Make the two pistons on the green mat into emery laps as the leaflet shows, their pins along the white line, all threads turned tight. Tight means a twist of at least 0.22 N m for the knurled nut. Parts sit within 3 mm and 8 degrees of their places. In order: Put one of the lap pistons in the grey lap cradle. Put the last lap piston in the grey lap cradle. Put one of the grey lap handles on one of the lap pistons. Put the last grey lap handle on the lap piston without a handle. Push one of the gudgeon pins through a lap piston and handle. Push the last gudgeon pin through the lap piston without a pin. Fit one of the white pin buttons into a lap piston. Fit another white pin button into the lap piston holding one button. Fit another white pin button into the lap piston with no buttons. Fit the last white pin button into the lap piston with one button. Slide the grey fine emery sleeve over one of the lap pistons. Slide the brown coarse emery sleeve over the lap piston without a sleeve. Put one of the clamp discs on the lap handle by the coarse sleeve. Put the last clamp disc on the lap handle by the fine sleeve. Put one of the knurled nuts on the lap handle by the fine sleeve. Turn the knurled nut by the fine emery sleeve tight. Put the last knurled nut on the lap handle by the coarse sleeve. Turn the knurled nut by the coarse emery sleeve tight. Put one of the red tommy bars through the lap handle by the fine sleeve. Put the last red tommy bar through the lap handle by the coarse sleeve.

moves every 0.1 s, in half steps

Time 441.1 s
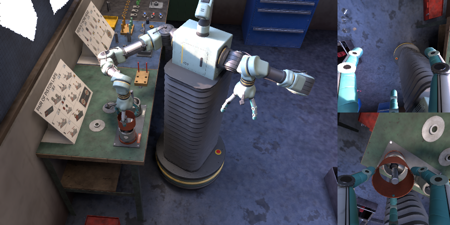C548 R450803518499600499507501600088t500446647i544524646m455525646e423761582 L587753491500600500402500479142t500582647i571459647m429459647e650724500

R499534504
R499518504
hold
hold
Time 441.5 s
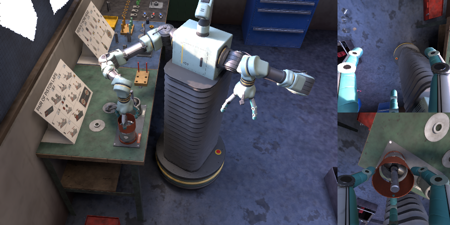C548 R450809518499600499507501600088t500446647i544524646m455525646e424765583 L587753491500600500402500479142t500582647i571459647m429459647e650724500

hold
hold
hold
Ri484491498m515490498
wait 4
R499498506
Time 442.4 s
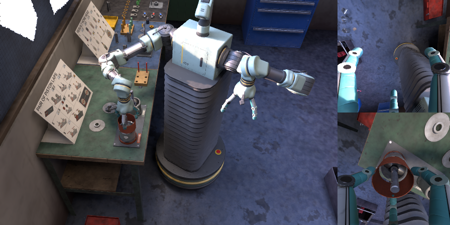C548 R450810518499600499507501600088t500446647i544525646m455524646e424765583 L587753491500600500402500479142t500582647i571459647m429459647e650724500

R497498505
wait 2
R499498504
hold
Rm516492499
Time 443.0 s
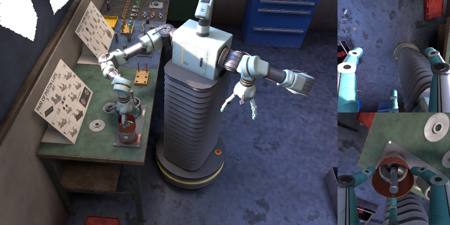C548 R450810519499600499507501600088t500446647i544525646m455524646e423765583 L587753491500600500402500479142t500582647i571459647m429459647e650724500

R499498504
R495498503
R493498505
R493498503
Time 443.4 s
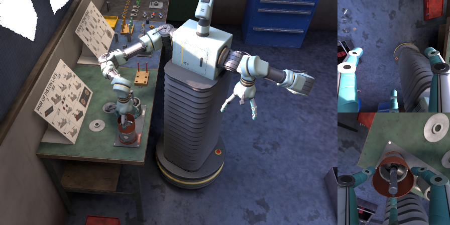C548 R449810519499600499507501600088t500446647i544525646m455525647e423765583 L587753491500600500402500479142t500582647i571459647m429459647e650724500

R495498503
hold
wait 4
R499500504
R502508502498500500500
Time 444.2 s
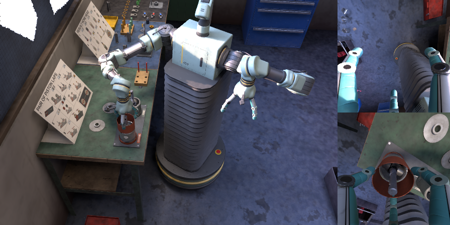C548 R449810519499600499507501600088t500446647i544525646m455525647e423765584 L587753491500600500402500479142t500582647i571459647m429459647e650724500

R502528502
R502550502498500498500
R500564502
R499568504
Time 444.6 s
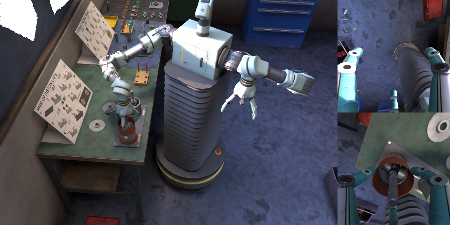C548 R449817519500600498507502600088t500446647i544525646m455525647e424771585 L587753491500600500402500479142t500582647i571459647m429459647e650724500

R499556504
R499540504
R499522504
hold
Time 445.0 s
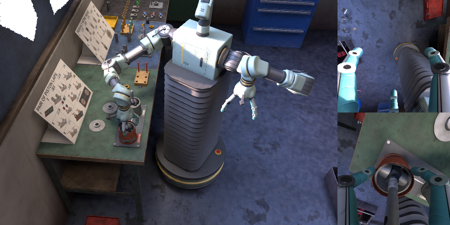C548 R449825519500600498507502600088t500446647i544525646m455525647e426777586 L587753491500600500402500479142t500582647i571459647m429459647e650724500

hold
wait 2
Rt500507500i492496500m508495500
Rt500499500i499500500m501500500
Rt500498500i501501500m499501500
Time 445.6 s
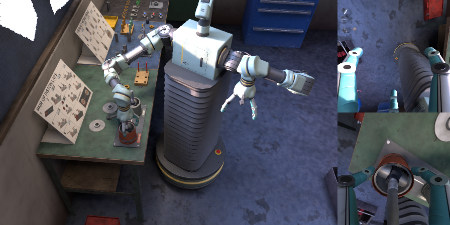C548 R449825519500600498507502600091t500445647i545525647m453525647e426777586 L587753491500600500402500479142t500582647i571459647m429459647e650724500

Rt500498500i502501500m498501500
Rt500497500i503502500m497502500
Rt500493500i508505500m493504500
Rt500491500i510506500m492506500
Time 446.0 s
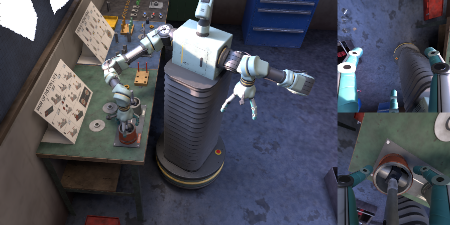C548 R449825519500600498507502600103t500439647i551529647m448528647e426777586 L587753491500600500402500479142t500582647i571459647m429459647e650724500

R500498502t500494500
hold
Ri501501500
hold
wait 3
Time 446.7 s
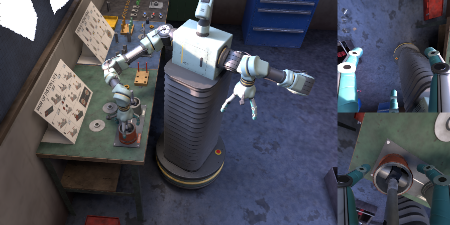C548 R449825519500600498507502600113t500435647i556532647m444532647e426777586 L587753491500600500402500479142t500582647i571459647m429459647e650724500

R500484502t500509500i493496500m506497500
R500468502t500513500i490494500m509495500
R500444502i490494500m509495500
R499426504t500506500i490494500m509495500
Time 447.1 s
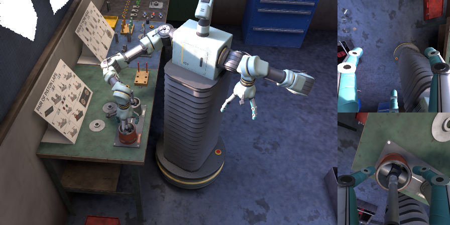C548 R449822519500600498507502600093t500446647i548527647m452528647e425774585 L587753491500600500402500479142t500582647i571459647m429459647e650724500

R499414504t500503500i490494499m510495500
R499410504t500504500i490494495m510494497
R492410507t500506500i489494491m510494492
R481418512500502500500t500510496i489494488m510494489
